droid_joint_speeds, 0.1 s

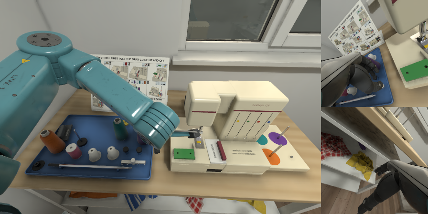R joints -23 38 1 114 20 -43 20, 341 -361 678, 0 0 -100, 100 0 0, 96, tips 15 -12 123, 21 106 124, 4 106 125. L joints 109 30 -108 135 69 -100 143, 388 145 930, -8 -6 -100, -77 -63 10, 26, tips 15 -27 124, 24 -68 125, 6 -69 124. Torso joints 270. Base. Head 22 42. Camera 160 32 1332, 69 28 -67, 38 -93 0

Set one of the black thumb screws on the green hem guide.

[0.00, 0.00, 0.00, 0.00, 0.00, 0.00, 0.00, 0.00, 0.000, 0.000, 0.000, 0.000, 0.000, 0.000, 0.000, 0.000, 0.000, -0.21, 0.45, -0.41, 0.09, -0.50, -0.07, 0.39, 0.68, 0.000, 0.000, 0.000, 0.000, 0.000, 0.000, 0.000, 0.000, 0.000, 0.001, 0.000, 0.000, 0.00, 0.00, 0.00]
